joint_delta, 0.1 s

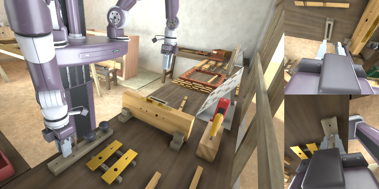R joints 31 36 68 88 -1 -12 61, 244 -298 63, 0 1 -100, -100 0 0, 24. L joints 20 34 -5 139 1 12 -21, 332 287 278, 1 0 -100, 0 -100 0, 34. Torso joints 859. Base. Camera 668 -473 504, -48 75 -45, 82 57 7

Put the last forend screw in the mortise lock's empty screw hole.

R499540501465501492500500
